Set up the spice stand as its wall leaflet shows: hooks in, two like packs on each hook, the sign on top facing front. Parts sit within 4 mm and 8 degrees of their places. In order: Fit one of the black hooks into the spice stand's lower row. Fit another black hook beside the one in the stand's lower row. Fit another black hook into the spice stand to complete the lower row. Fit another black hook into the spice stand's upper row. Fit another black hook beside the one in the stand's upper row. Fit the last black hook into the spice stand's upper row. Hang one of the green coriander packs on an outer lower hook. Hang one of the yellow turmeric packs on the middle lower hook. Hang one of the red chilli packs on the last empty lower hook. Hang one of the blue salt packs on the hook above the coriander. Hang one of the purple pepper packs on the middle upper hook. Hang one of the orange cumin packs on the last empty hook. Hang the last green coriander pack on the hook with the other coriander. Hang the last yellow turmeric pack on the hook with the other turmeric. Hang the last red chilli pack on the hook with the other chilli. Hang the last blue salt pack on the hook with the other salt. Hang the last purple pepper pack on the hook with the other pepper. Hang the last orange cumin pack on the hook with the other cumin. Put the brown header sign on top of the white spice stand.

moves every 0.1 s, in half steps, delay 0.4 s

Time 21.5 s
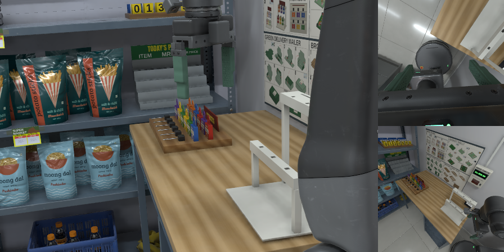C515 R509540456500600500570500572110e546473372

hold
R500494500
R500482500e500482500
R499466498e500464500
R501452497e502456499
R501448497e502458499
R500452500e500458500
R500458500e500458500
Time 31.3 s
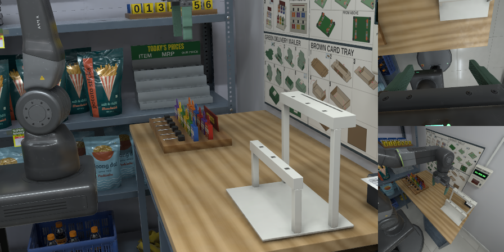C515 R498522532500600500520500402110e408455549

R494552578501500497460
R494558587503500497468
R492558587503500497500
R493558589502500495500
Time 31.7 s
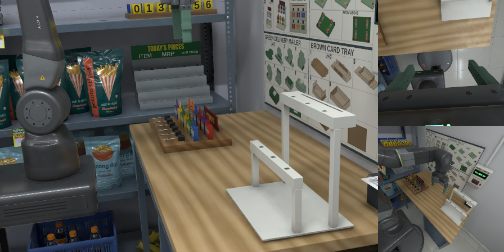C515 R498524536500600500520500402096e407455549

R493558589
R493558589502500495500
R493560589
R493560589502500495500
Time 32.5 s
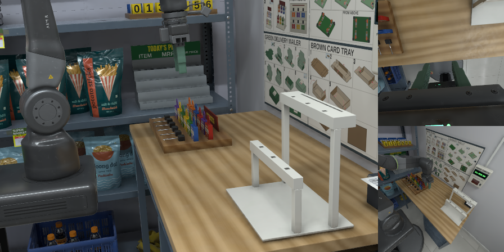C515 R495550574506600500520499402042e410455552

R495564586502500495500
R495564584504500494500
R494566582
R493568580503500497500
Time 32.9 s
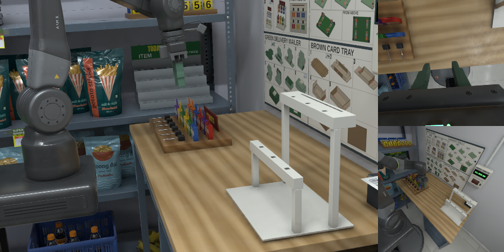C515 R494563593509600501520499402042e417456559

R495570579502500495500
R496572577502500495500
R496576572503500497500
R496580563503500497500
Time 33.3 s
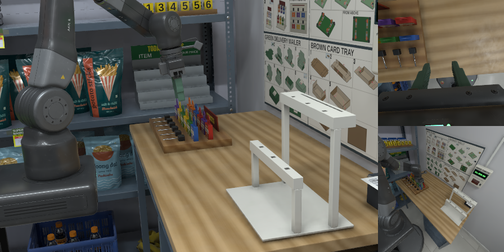C515 R492577612513599502520499402042e426460572

R497582552
R498568534
R499550516
R499524503
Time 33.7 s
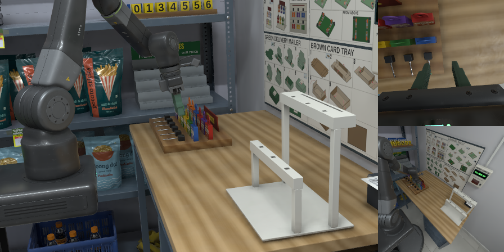C515 R491593629516599502520499402042e434467589

R499506498502500499500
hold
hold
hold
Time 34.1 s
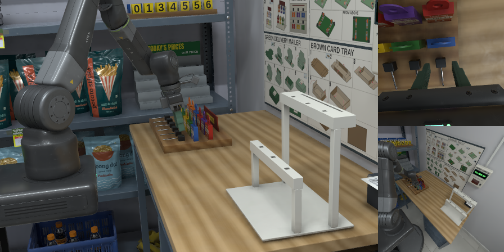C515 R491608637517599503520499402042e439476602

hold
R498498496
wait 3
R501512497
R501528497500498500500
R501532497
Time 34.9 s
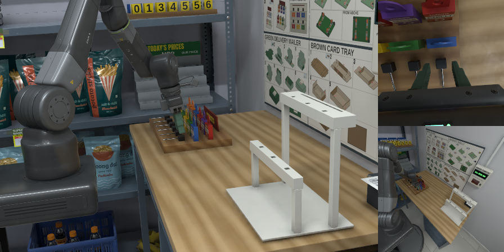C515 R491609637517598503520500402042e440476602

R499528498
R499514498
R499504498
hold
R498498496500500500460
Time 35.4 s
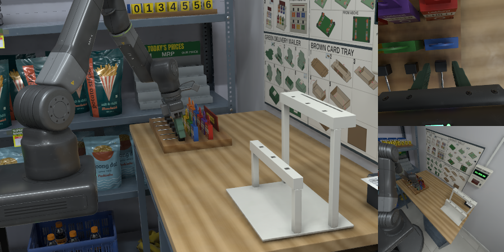C515 R491614637517599503521500402042e442479605

R499498498500500500460
R499498498500500500460
R499498498500500500461
hold
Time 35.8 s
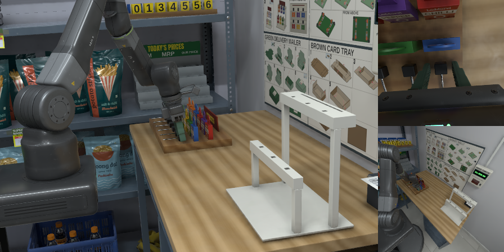C515 R491617637517598503521500402042e443480606

hold
hold
hold
hold
hold
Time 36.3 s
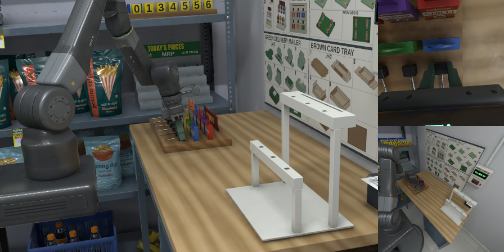C515 R491616637517599503521500402023e443480606

R498480496
R498460496
R499456494
R502460490
R512458468
R521454444
R528454423
R534458412
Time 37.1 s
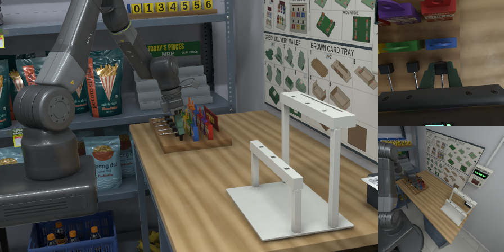C515 R491610637517598503521500402023e440476602

R537462404
R536466402
R536468402
R539470403
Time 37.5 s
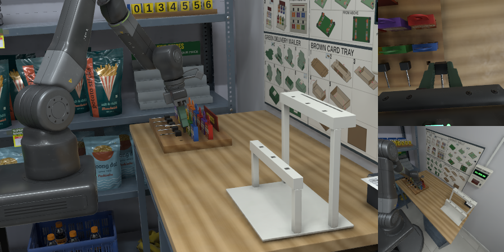C515 R496601626517599504521500402023e439470592

R539472403
R539474403
R538474401499502498500
R538476401
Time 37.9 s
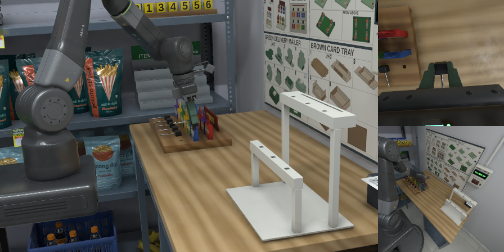C515 R504593605517599504521500402023e439465578

R538476401
R538478401
R541480402
R541482402
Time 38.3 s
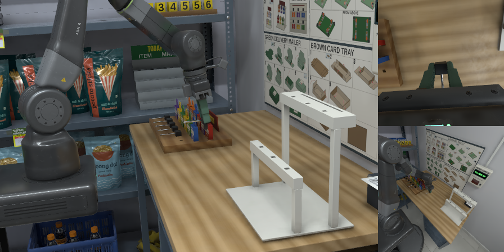C515 R513588584517598504520500402023e440463568

R538482401
R538482401
R538482401
R538484401
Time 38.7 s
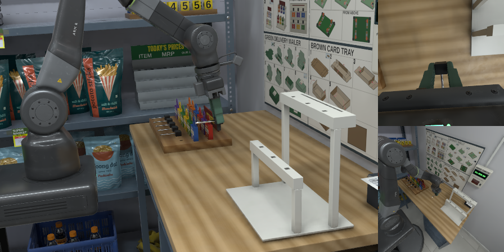C515 R521583562517598504520500402023e443463559

R538486401
R538488401
R538488401
R539490403
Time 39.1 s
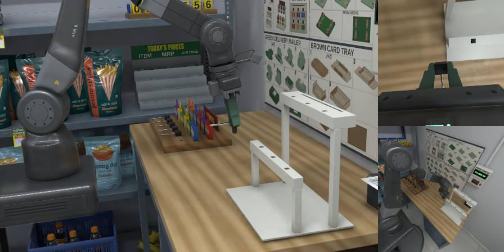C515 R530579540517598504520500402023e448464551

R539494403
R538498401
R537504404
R533512410
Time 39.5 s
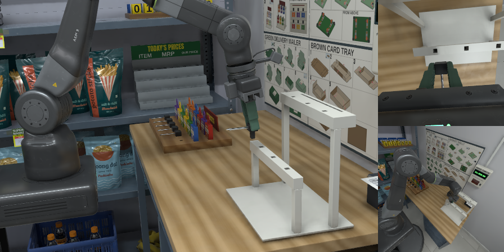C515 R539576518517598504520500402023e456468542

R524520434
R513524461
R504514485
hold
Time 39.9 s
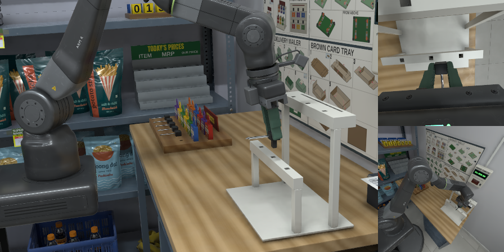C515 R548576496517598504520500402023e465475532

R498498501
hold
hold
R497498503
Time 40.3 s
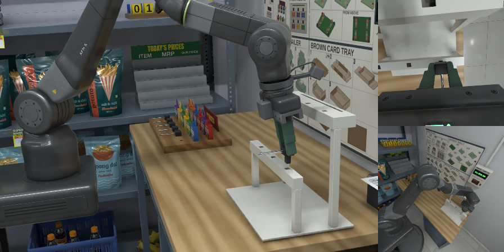C515 R552581486517598504520500402023e470481526

hold
hold
R497496503
R496496506
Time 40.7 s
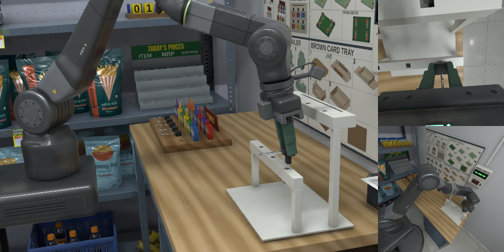C515 R552581486517598503520500402023e471481526

hold
hold
hold
R496508500
R496518500
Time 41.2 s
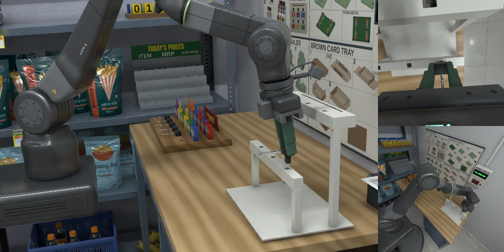C515 R552581486517598503520500402023e470481526

R496522502
R496524502
R496526502
R498524501
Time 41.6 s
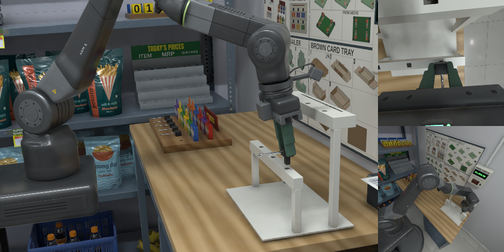C515 R552582486517598503520500402023e471481526

R498514501
hold
hold
R498502501503500501519
